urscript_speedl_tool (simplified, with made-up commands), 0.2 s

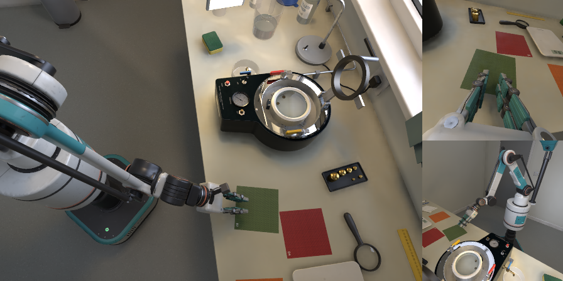R 105 896 131, 77 64 -6, -9 0 -100, 24. Camera 1843, 1 93 37, 100 -1 0

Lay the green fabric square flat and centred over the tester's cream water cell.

speedl(in_tool([-0.049, 0.006, 0.046, 0.00, 0.00, 0.00]), a=5)
rq_move(204)
